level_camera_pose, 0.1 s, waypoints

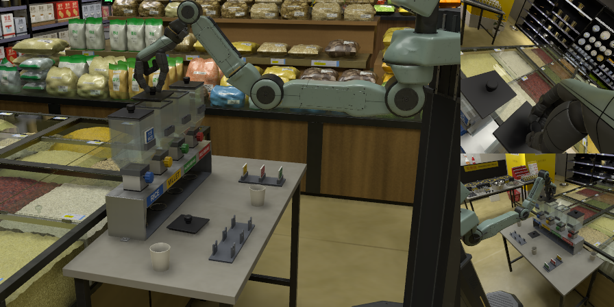R -250 364 1763, -1 100 -1, -100 -1 4, 15, tips 19 37 149, 32 70 150, 8 72 150, -13 52 67. Base. Camera 1512, 0 32 95, 100 1 0
R437591691499600499400499504015t500500500i500500500m500500500r500500500 B500500500

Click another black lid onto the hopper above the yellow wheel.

R436592695500600500400500505000t505532488i496484493m499485493r500499500
